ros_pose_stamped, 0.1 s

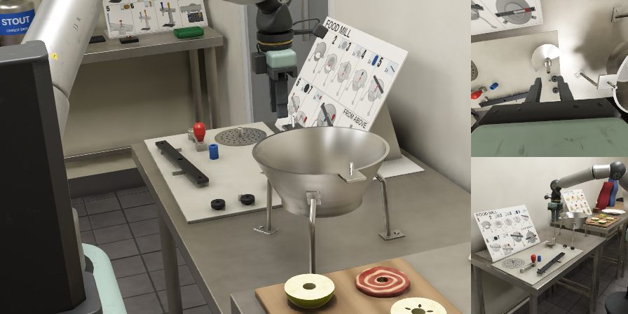R 417 -495 970, 0 0 -100, -100 5 0, 32. Base. Camera -955 -28 1434, 90 -24 -36, -29 -96 -7
pose: {position: {x: 0.4169, y: -0.4952, z: 0.9702}, orientation: {x: 0.689, y: -0.725, z: 0.002, w: 0.001}}
gripper: {position: 0.0320}
base: {forward: 0.0000, left: 0.0000, turn_left: 0.000}

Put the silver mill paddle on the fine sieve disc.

pose: {position: {x: 0.4242, y: -0.4987, z: 0.9282}, orientation: {x: 0.689, y: -0.725, z: 0.001, w: 0.001}}
base: {forward: -0.0002, left: 0.0000, turn_left: 0.000}
